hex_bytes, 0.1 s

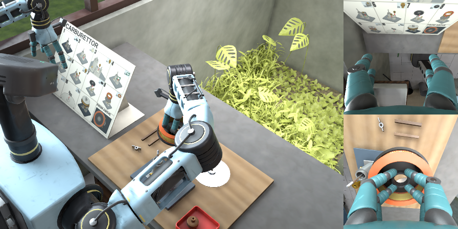R 55 896 876, 1 100 1, 60 -1 80, 14, tips 19 -15 130, 19 15 130, -19 16 130, -19 -16 130. L -393 780 1078, 0 100 0, 73 0 -69, 112, tips 19 66 131, 19 -66 131, -19 -66 131, -19 66 131. Base. Camera 1054, 3 69 72, 100 -4 0

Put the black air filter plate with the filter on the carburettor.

7E26F078C8058077FFFF4800800800800800800800800800800800800800800800800800800000800800800800800800800800800800800800800800800
